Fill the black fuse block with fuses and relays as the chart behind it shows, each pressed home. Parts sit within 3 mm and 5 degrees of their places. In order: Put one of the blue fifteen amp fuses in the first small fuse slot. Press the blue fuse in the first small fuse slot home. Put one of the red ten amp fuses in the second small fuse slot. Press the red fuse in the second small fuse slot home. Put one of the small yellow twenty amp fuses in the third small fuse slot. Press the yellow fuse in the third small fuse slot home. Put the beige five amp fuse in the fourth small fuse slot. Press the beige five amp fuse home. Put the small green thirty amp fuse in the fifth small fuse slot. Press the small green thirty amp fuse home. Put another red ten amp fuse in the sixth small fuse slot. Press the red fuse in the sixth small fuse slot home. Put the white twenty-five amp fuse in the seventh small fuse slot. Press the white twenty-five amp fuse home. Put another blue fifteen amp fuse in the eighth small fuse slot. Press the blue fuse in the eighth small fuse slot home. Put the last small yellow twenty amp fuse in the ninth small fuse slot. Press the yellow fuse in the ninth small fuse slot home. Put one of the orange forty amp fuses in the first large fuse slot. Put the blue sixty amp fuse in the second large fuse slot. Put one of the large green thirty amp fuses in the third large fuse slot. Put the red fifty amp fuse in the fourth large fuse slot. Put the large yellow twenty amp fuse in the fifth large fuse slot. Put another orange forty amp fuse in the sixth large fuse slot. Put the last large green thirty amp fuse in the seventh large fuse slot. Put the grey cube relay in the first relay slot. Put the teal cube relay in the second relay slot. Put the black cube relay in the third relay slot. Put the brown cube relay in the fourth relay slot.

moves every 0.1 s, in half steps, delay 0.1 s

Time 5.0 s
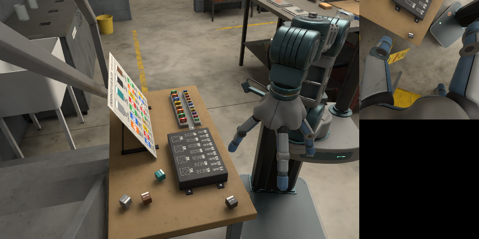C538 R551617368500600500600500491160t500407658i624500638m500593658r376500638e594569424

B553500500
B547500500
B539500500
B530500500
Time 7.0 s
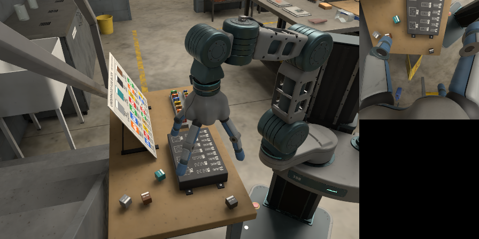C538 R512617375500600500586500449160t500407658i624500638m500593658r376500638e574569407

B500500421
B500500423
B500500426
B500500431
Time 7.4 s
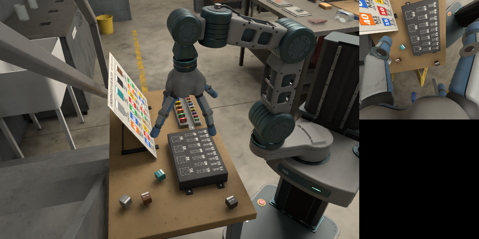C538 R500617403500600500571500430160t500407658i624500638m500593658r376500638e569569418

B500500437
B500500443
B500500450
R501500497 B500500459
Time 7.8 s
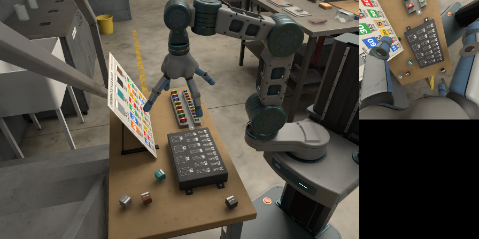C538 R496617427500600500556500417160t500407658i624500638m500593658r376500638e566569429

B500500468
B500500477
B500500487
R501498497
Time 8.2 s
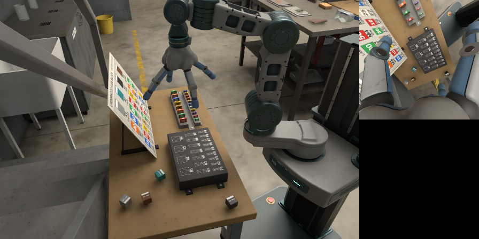C538 R496617440500600500546500411160t500407658i624500638m500593658r376500638e566569434

R501498497
hold
hold
R502510521500502500500t500508500m500492500 B500500500
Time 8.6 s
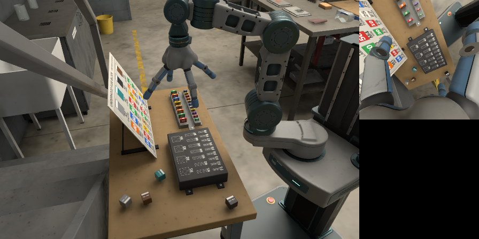C538 R496617440500600500546500411160t500407658i624500638m500593658r376500638e566569434

R503520541500506500500t500512500m500488500
R505524554500518500500t500511500m500489500
R505524554500530500500t500511499m500490499
R504522548500534500500t500511500m500489500
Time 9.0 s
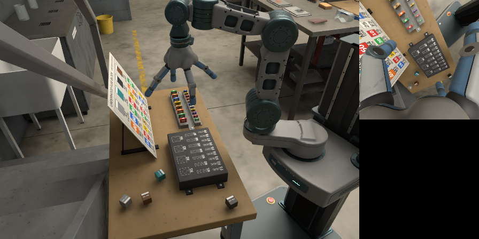C538 R497621449500600500538500407144t500419658i624500638m500582658r376500638e567569436

R503520544500536500500t500511500m500489500
R502518542501536502500t500512500m500489500
R505520543500536500500t500511500m500489500
R505520543500536500500t500511500m500489500
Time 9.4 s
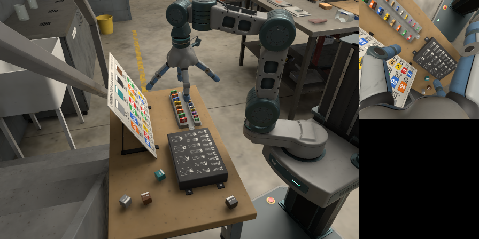C538 R498625458500600500512500401117t500433658i624500638m500569658r376500638e566569438

R503520541500536500500t500512500m500489500
R503520541500536500500t500512500m500489500
R503520541500536500500t500512500m500489500
R502520542501536502500t500512500m500488500
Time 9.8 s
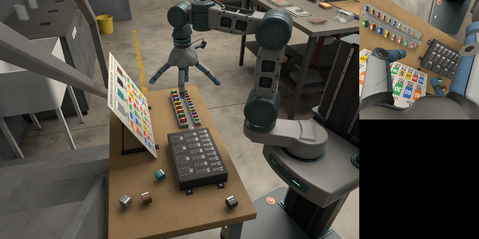C538 R499629468501600500484500401090t500448658i624500638m500557658r376500638e565569440

R502520542501536502500t500512500m500488500
R503518541500536500500t500513500m500487500
R503518541500536500500t500513500m500487500
R505518543500536500500t500513500m500487500
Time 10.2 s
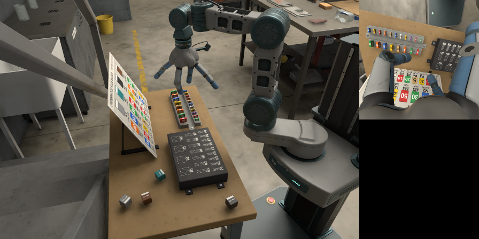C538 R499633475500600500461500408064t500461658i624500638m500545658r376500638e563569442

R505520543500536500500t500512500m500487500
R503520541500534500500t500506500m500487500
R503518541501536502500t500502499m500497499
R503518541503536501500t500509496i499500501m500488495r501500501
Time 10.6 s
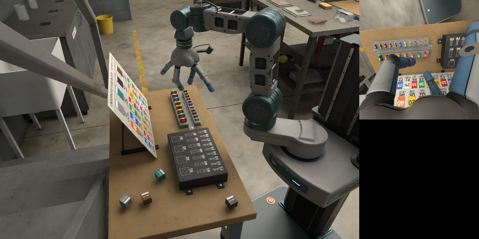C538 R500638486500600499436500424033t500475658i624500638m500528658r376500638e560570446

R503520541502536499500t500502500i501500500m500495500r499500500
R501522540500536500500t500506498i499500501m500488496r501500501
R502524539500536500500t500511494i496500504m500480490r504500504
R503526537500536500500t500498501i500500501m500502501r500500501
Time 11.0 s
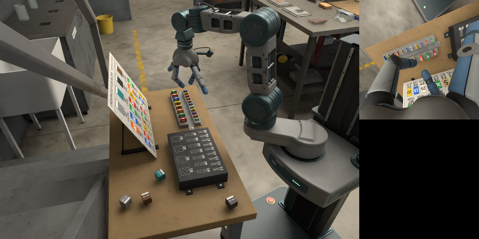C538 R500642494500600500419500441022t500480656i624500638m500521656r376500638e557570450

R503530534501536502500i501500499r499500499
R503536534501536502500
R504542531500534500500
R502552528500526500500
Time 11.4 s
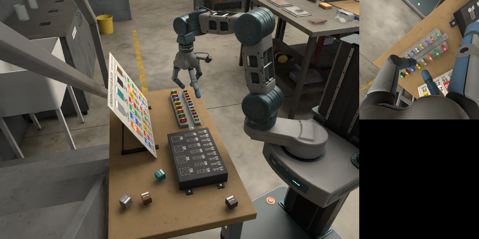C538 R501649501500600500406500466023t500479657i624500639m500521656r376500639e554572454

R501560523502516499500
R503554515
R502540506
R501530502501500502500
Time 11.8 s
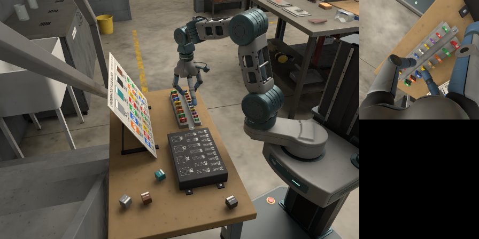C538 R502661506501600500402501479025t500478657i624500638m500522657r376500638e551573458

R500524500
R500514500
hold
hold
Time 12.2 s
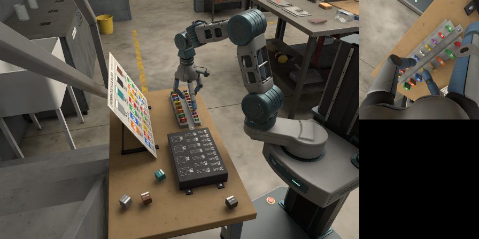C538 R502666507500600500402500479025t500478657i624500638m500522657r376500638e550574460

hold
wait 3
R507488503
R512484504
R513512505
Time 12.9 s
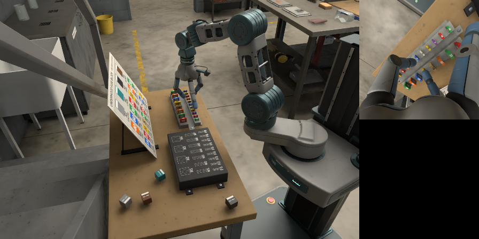C538 R503664507500600500402500479025t500478657i624500638m500522657r376500638e550574459

R509546503500502500500
R504552502
R502542499
R501532497
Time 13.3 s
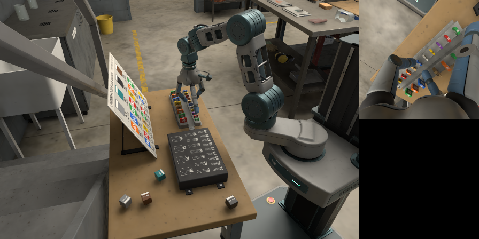C538 R504672508500600500402500480025t500478657i624500638m500522657r376500638e549574461

R500528500
R500516500
hold
hold
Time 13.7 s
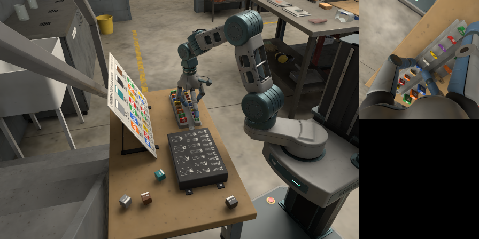C538 R504677507500600500402500480025t500478657i624500638m500522657r376500638e548575463

hold
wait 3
Rt500505500m500496500
R502498499
Rt500505500
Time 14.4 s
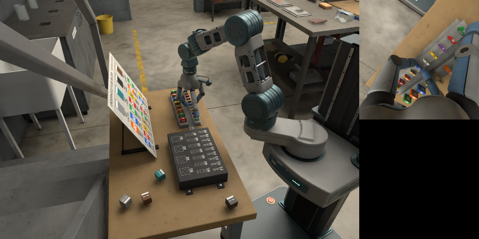C538 R504677507500600500402500480024t500479657i624500638m500522657r376500638e548575462

Rt500501500
Rt500503498i499500500m500495498r501500500
Rt500507496i496500503m500490495r504500503
Rt500510495i493500506m500485493r507500506
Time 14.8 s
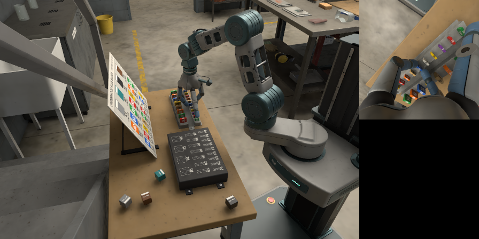C538 R505677507500600500402500480017t500483657i624500638m500519657r376500638e548575462

Rt500508496i493500505r507500505
R500496500i493500505r507500505
R500482500i493500505r507500505
R501466497i493500505m500487493r507500505
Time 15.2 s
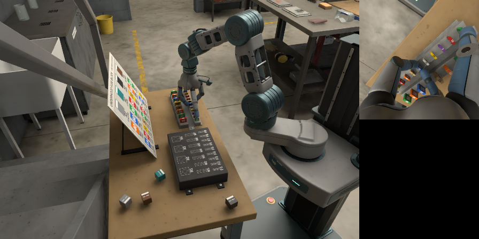C538 R505676507500600500402500480014t500484656i615500645m500517656r385500645e548575462

R504448478i493500505r507500505
R508442454i493500505r507500505
R515458425i493500504r507500504
R519480403i492500504r508500504
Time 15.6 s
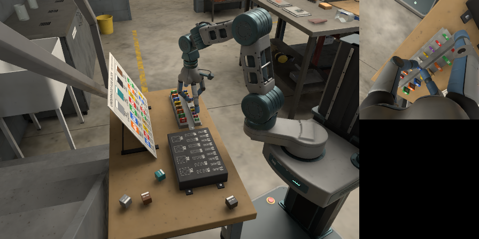C538 R506665501499600501402500480014t500484656i607500651m500517656r393500651e553572456

R521494392i492500504r508500504
R520500390
R520500390
R521500392
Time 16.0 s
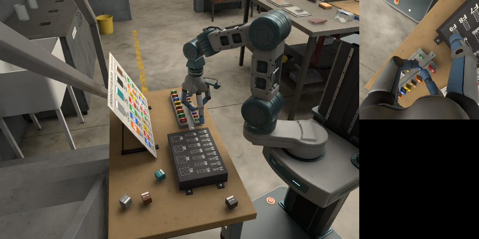C538 R509664480499600501402500480014t500484656i600500654m500517656r400500654e561569439

R521500392
R520500393
R518500391
R520500390
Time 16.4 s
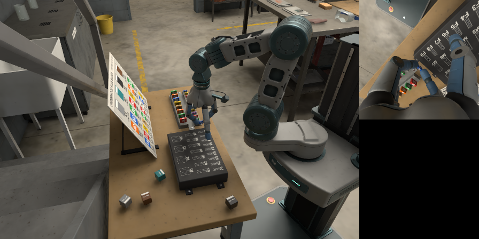C538 R514664454500600501402500480014t500484656i599500655m500517656r401500655e572570425

R521500392
R521500392
R521500392
R521500392
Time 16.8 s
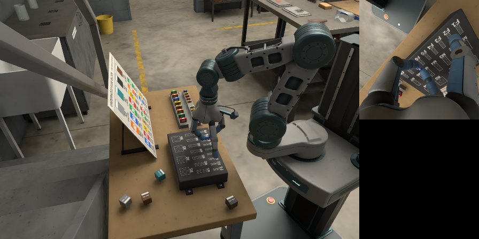C538 R518664434500600501402500480014t500484656i598500655m500517656r401500655e583572414

R520500393
R518502398
R515506415
R511510437
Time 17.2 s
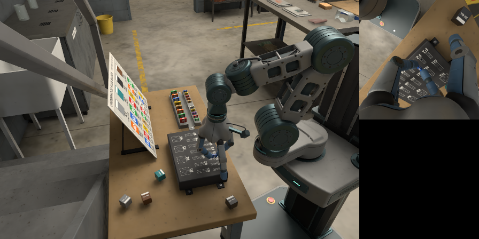C538 R523664408500600501402500480014t500484656i598500655m500517656r401500655e590573409

R507512467
R502512489
R499508498
hold
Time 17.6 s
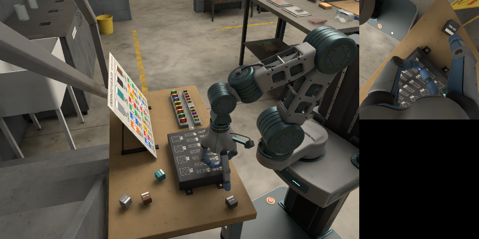C538 R524667402500600501402500480014t500484656i598500655m500517656r401500655e590572408

hold
hold
Rt500513493i501500500m500478487r499500500
Rt500520488m500468478
Rt500521488
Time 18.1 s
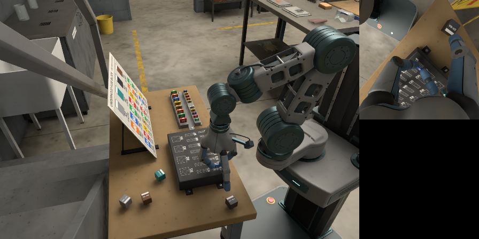C538 R524667402500600500402500480013t500484656i599500655m500517656r401500655e589572408

Ri499500500m500468478r501500500
Ri498500501r502500501
Rm500468477
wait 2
R499502498
R498504497
hold
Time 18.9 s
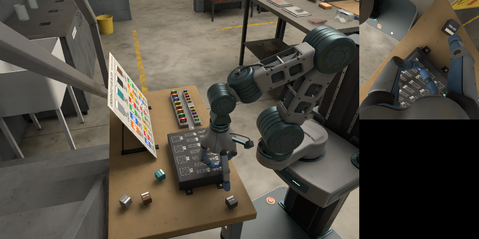C538 R524667402500600500402500480012t500485656i598500656m500516656r402500656e589572408

hold
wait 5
R498502501
R498504501
R500506500
